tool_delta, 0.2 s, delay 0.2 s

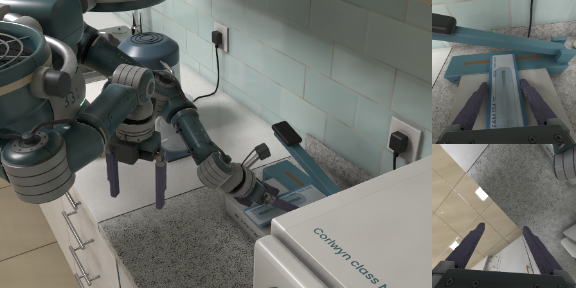R -155 591 810, -6 100 4, 95 7 -32, 80. L 142 744 994, 67 63 39, 50 0 -87, 69. Camera 813, -1 51 86, 100 2 0

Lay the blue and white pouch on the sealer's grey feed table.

L502500513500500500497
